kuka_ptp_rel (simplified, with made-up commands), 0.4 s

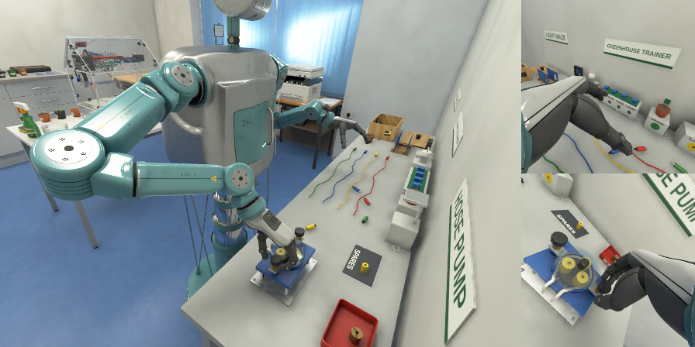R joints 45 74 -70 131 29 -58 64, 389 -286 107, -1 -1 -100, 99 10 -1, 33, tips 15 23 125, 24 70 125, 6 71 125. L joints -24 23 20 144 13 -56 79, 395 342 203, 66 -40 -63, -59 -80 -11, 96, tips 15 12 123, 21 -106 124, 4 -106 125. Torso joints 389. Base. Camera 572 -658 575, -46 74 -49, 83 55 4

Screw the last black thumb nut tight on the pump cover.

R: PTP_REL {A1 12.04, A2 2.89, A3 -9.73, A4 -10.06, A5 37.83, A6 18.53, A7 -57.45}
R: GRIP(32.8)
L: PTP_REL {A1 -0.21, A2 0.03, A3 0.23, A4 0.09, A5 0.19, A6 0.12, A7 0.01}
